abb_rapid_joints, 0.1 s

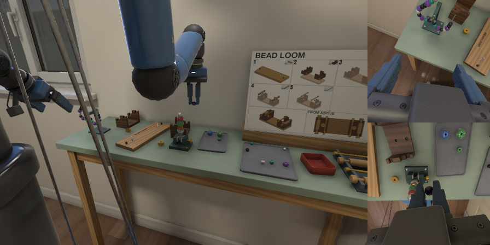R joints 24 0 113 0 -113 -9, 394 -360 999, -1 0 -100, -27 -96 0, 17. L joints -21 -33 130 -7 -54 11, 372 127 1008, 67 -15 -73, -22 -98 0, 94. Torso joints 831. Base. Camera -312 -246 1197, 92 -10 -37, -11 -99 -2
T_ROB_R: MoveAbsJ [24.4,0.4,112.6,-0.3,-113.2,-9.1], vmax, fine, tool0;
T_ROB_R: g_MoveTo 16.9;
T_ROB_L: MoveAbsJ [-21.2,-33.0,129.7,-7.1,-54.1,10.7], vmax, fine, tool0;
T_ROB_L: g_MoveTo 94.0;
Set_torso [830.7];
Set_base [0.0,0.0,0.0];

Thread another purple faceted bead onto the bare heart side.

T_ROB_R: MoveAbsJ [16.0,2.4,110.2,0.1,-112.7,-0.6], vmax, fine, tool0;
T_ROB_R: g_MoveTo 0.3;
T_ROB_L: MoveAbsJ [-21.1,-33.0,129.7,-7.1,-54.0,10.6], vmax, fine, tool0;
